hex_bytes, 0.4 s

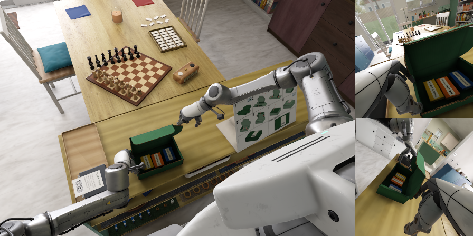R 100 903 587, -4 100 0, -98 -4 -19, 51, tips 11 5 134, 16 97 136, 7 47 80, -11 43 71. L -134 952 417, 31 94 14, 46 -2 -89, 38, tips 12 -12 134, 17 -86 135, 7 -47 73, -11 -45 65. Base. Camera 1779, 5 82 58, 100 -6 0

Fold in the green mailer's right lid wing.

96F8418107E37E7B758308008008008087F97F48008008008008008008077FE803800800800C648018127FE80080080080080080C80080E814800800800
